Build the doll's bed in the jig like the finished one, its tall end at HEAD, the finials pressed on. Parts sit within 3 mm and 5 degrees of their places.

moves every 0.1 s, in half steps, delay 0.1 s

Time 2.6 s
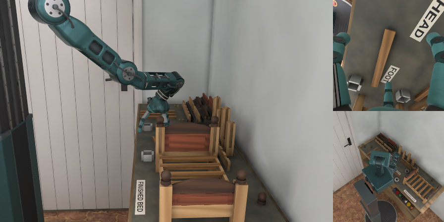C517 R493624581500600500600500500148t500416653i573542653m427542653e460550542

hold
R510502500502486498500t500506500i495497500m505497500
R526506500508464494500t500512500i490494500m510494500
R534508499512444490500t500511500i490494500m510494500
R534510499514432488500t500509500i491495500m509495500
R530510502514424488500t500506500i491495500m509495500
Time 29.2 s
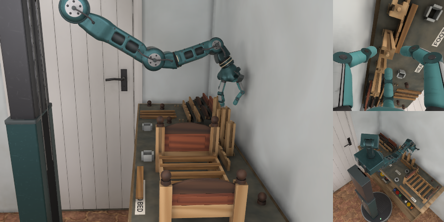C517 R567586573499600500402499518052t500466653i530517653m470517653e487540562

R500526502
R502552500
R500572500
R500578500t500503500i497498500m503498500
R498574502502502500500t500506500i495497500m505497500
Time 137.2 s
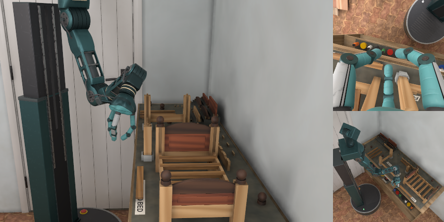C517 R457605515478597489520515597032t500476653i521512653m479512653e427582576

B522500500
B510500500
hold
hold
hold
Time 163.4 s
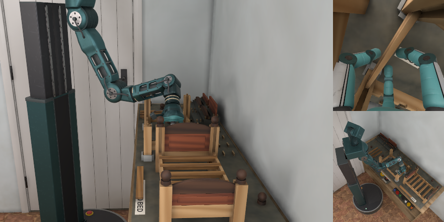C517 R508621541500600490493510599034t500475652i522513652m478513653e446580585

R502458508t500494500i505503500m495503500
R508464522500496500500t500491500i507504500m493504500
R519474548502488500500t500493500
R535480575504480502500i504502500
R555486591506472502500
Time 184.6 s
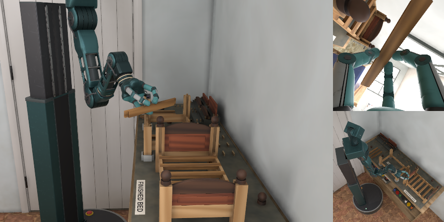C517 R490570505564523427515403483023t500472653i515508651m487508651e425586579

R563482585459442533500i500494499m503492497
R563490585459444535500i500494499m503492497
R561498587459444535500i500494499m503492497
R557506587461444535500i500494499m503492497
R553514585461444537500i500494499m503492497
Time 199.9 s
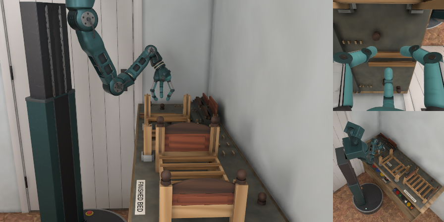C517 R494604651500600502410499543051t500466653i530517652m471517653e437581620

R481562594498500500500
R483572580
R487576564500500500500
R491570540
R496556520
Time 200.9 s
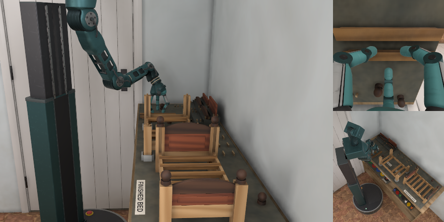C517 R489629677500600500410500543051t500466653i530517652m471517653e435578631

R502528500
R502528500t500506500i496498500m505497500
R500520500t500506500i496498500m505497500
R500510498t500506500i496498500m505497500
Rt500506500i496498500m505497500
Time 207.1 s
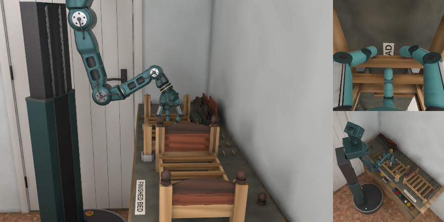C517 R505619594500600506409498541052t500466653i530517653m471517653e428587597

R500498500
R500482500
R502466504
R510460524502500494500
R515462550504500488500
R507476584506498488500
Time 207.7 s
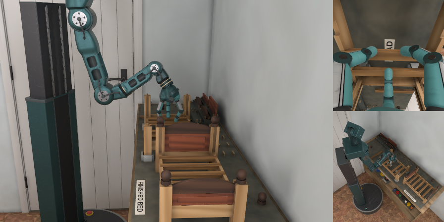C517 R506613596502600506409499541052t500466653i530517653m470517653e431587597

R496492612506496494500
R486504624506496498500
R480510624506498500500
R476516622506498500500
R474522620504500502500
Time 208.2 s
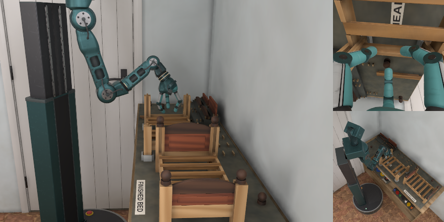C517 R504611625508599511408503539052t500466653i530517653m470517653e430586605

R472528618502502504500
R470532616498502504500
R466544611494504506500
R464554599490506506500
R467556563486506508500
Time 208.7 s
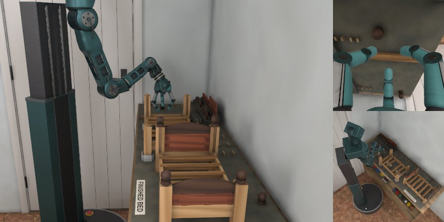C517 R496619657505599510409500541052t500466653i530517653m470517653e431584616

R472550524486504508500
R484530502490502506500
R494510498
hold
hold
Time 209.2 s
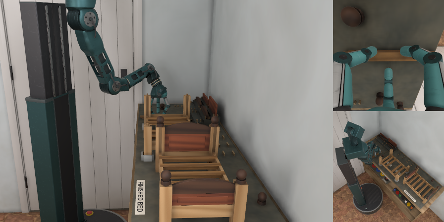C517 R490630665499600499410500544052t500466653i530517653m470517653e432582623

R500514500t500503500i497499500m503499500
R500528500502500498500t500505500i496497500m504497500
R500530500t500505500
R500520500t500505500i496497500m504497500
R500510500t500505500i496497500m504497500
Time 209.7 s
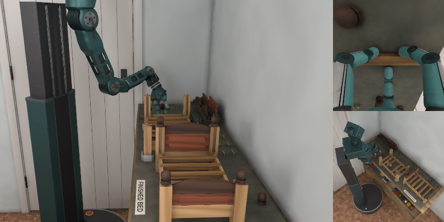C517 R490634665500600500410500544044t500471653i526515653m474515653e431582622

Rt500505500i496497500m504497500
Rt500505500i495497500m505497500
R502502500t500505500m501500500
Rt500499500i495497500
Ri495497500
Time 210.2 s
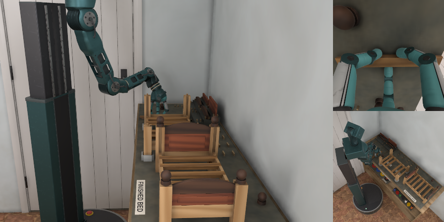C517 R490635665500600500410500543034t500477653i523513653m477513653e431582622

Ri494497499
Ri494496499
Ri493496499
hold
Rt500502500i497498499m503498499
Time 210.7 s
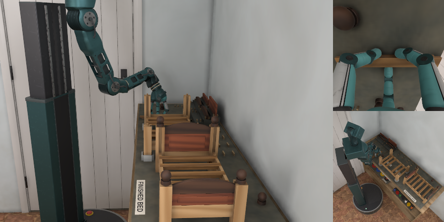C517 R490635664500600500410500543034t500475653i520512653m476514653e431582622

Rt500505498i493496496m507496497
Rt500508496i489494494m511494495
Rt500509496i488493494m513493494
R500498500m512493495
R500478498504500496500
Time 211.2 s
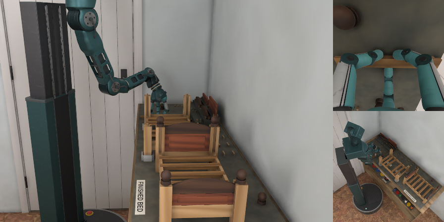C517 R490635665500600500410500543027t500480651i516509651m477513652e431582622

R502454496510500492500
R508430488520500484500
R514412474526502478500t500503499
R525402458526502476500
R535402443522504478500
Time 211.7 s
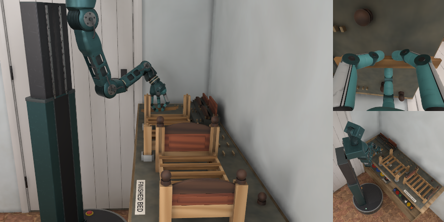C517 R492621662512598514410505544025t500482650i514508651m477514653e427585616

R543408431516504480500
R547416423510502482500
R547426413504502484500
R543434405498502484500
R536444395494502486500
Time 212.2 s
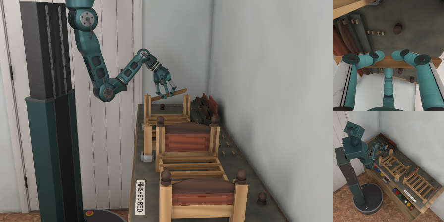C517 R504597643530592526413515547025t500482650i514508651m477514653e427587608

R530454390490502488500
R520466386484502492500
R512480384482502496500
R502498382480502502500
R494516382478502508500
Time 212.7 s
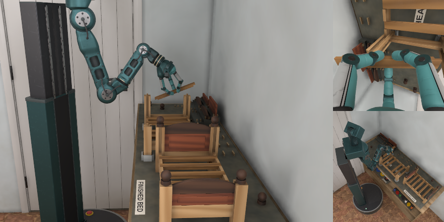C517 R511586616538591517415527546025t500482650i514508651m477514653e431586602

R486540390480502516500
R482562400482502526500
R485582420489502534500
R487592440495502538500
R493582464499500534500
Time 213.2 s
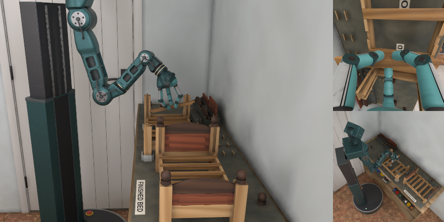C517 R508596586523597501412521543025t500482650i514508651m477514653e430587595

R498562484500500526500
R498534496500500514500
hold
hold
hold
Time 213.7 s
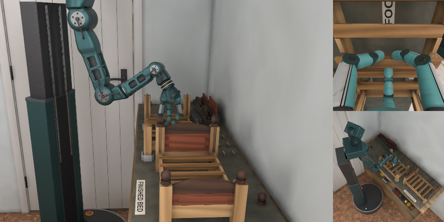C517 R506613579500600501410499543025t500482650i514508651m477514653e432586594

R500512498506498500500
R502522498512496498500
R500520498510498498500
R498516498
R500514500
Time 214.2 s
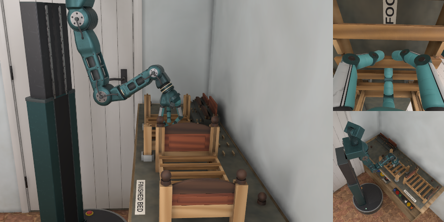C517 R506616579501600506409498542025t500482650i514508651m477514653e431586593

R500514500
hold
R500502500
hold
hold
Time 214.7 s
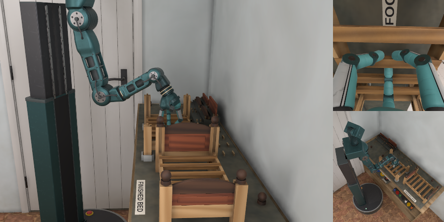C517 R506619579501600507409498542025t500482650i514508651m477514653e430587593

R500500500t500502499i495497497m511493495
Rt500495501i503502500m505497498
Rt500487502i512507502m497502500
Rt500486502i514508502m494503500
Rt500489501i514508501m494504500
Rt500495500i507504500
Ri502501500m499501500
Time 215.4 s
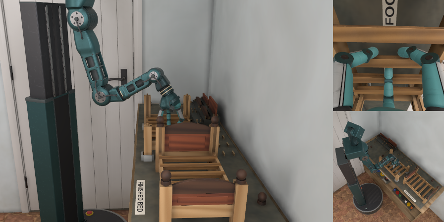C517 R506619579501600506409498542048t500467652i527516653m472516653e430587593

hold
R500490500t500504500i496498500m505497500
R500470500i496498500
R514456508502498498500t500504500i496498500
R536452523502494496500t500501500i498499499m502499499
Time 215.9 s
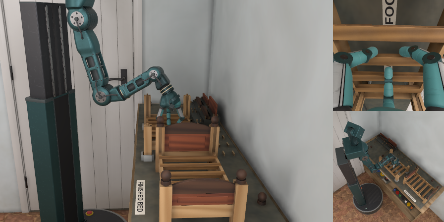C517 R506617579501600506409498542048t500468652i528516652m473516653e431587593

R563454543502490494500t500505499i494496498m507496498
R583460561504486492500t500501500i499499500m501499500
R593466573504484488500t500503499i496498499m504498499
R591470581504484486500t500500501i501501501m497502501
R587474587504484486500
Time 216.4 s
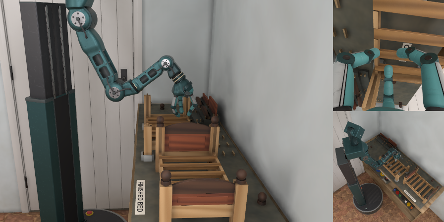C517 R524604592507599509405503532036t500472652i523513652m478513652e446581595

R583478591506484486500t500499501
R578482595506484486500
R574484601506484486500
R566488607506484486500
R560490611506484486500
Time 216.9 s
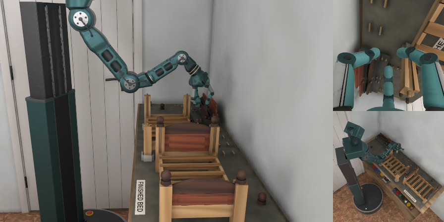C517 R544599614516598514403513519039t500472653i524514652m476514652e460572604

R552492613506484484500
R546494615504484484500
R540500617504484486500
R534508619506484486500
R524518606506486488500
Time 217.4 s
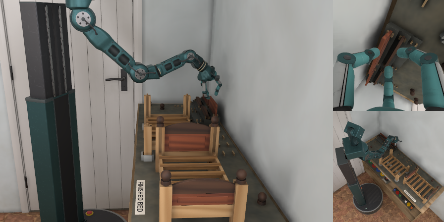C517 R560597649525594522403525503039t500472653i524514652m476514652e468563616

R515528580504488490500
R509526548
R502512518502498496500
R500502502
hold
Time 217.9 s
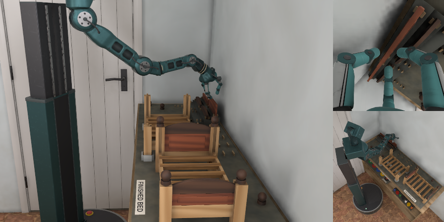C517 R564601668529592527405532496039t500472653i524514652m476514652e470557624

hold
hold
hold
R500502498
hold
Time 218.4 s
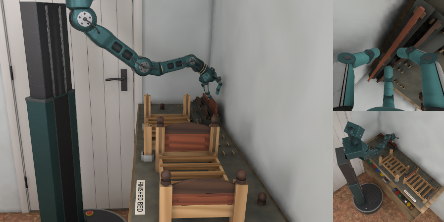C517 R565601667530591527406532496039t500472653i524514652m476514652e470558624

hold
hold
R500522500
R500542500t500503500i498499500m502499500
R500548500t500506500i496498500m504498500
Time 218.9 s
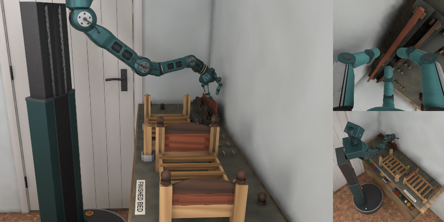C517 R565603667530591527405532496039t500472653i524514652m476514652e470558624

R500542500
R500534500t500506500i496498500m504498500
R500524500498500500500t500505500i496498500m504498500
Rt500505500i496498500m504498500
R500502500i496498500m504498500
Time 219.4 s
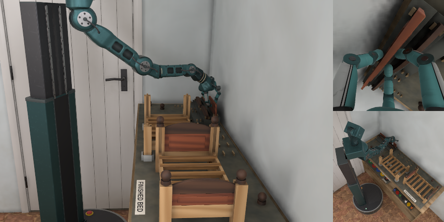C517 R565614667530592527405532496026t500480653i519511652m480511652e471556624

Rt500500499i496497500m504497500
Rt500500499i495497500m504497500
R496500500i494497499m505497500
R492500500i494497499m505497500
R490500500i494496499m501500499
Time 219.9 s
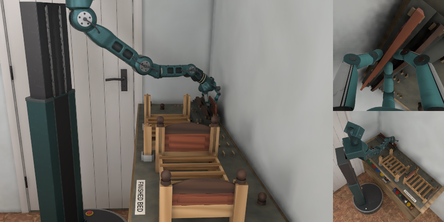C517 R564614667530592526405532496021t500479653i516509653m485508653e471557624

R490500498i495497499
Ri494497499
R498500500i494497499m499500500
Ri494497499
Ri493496499
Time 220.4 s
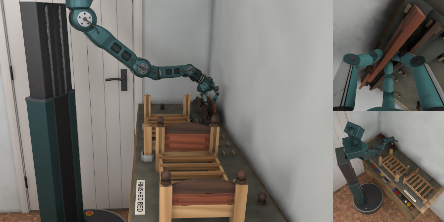C517 R562614667530592526405532496016t500479653i511506654m487508652e469559624

Rt500505498i494497497m503498499
Rt500511495i487493491m511494494
Rt500517492i481489485m517490489
Rt500519491i479488485m516491489
Ri481489486m513493492
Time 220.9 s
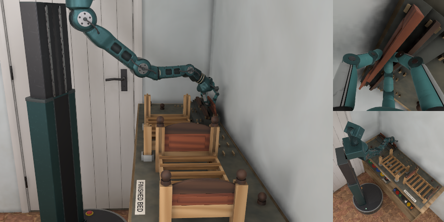C517 R562615667530592526405532496009t500478653i507504652m493504649e469559624

hold
hold
R496482498
R486466498
R462464497
R444466497
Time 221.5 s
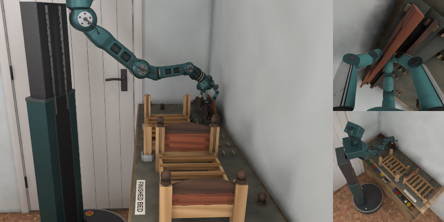C517 R561611667530592526405532496007t500478653i506503651m494504649e467561623

R454460497500502500500
R478448494500504500500
R494426484502512502500
R498402472502524504500
R497390456504540508500
